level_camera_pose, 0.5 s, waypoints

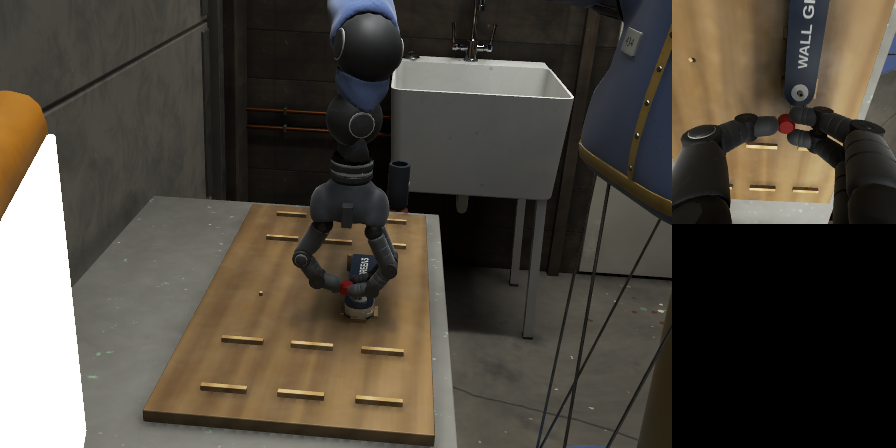R 33 533 1032, -1 100 1, 100 1 -10, 10, tips 0 -18 158, 15 15 160, -15 15 160. Base. Camera 606, 1 38 92, 100 -4 0
R508633508499600501600501490010t500500500i500500500m500500500 B500500500

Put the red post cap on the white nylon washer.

R509633508500600500600500490000t500504498i500497499m500496497
